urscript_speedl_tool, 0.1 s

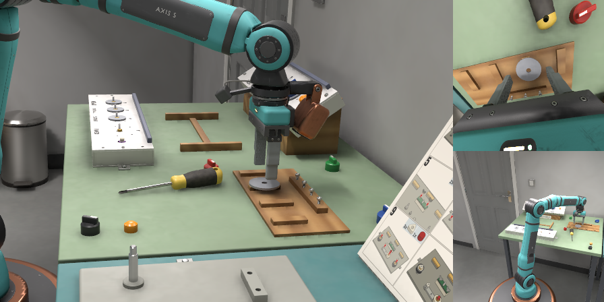R 90 395 1132, 0 100 0, -22 0 98, 70. Base. Camera 448, 1 31 95, 100 -4 0

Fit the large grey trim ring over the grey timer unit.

speedl(in_tool([-0.009, 0.002, 0.077, 0.00, 0.00, 0.00]), a=5)
rq_move(92)
set_base([0.000, 0.000, 0.00])
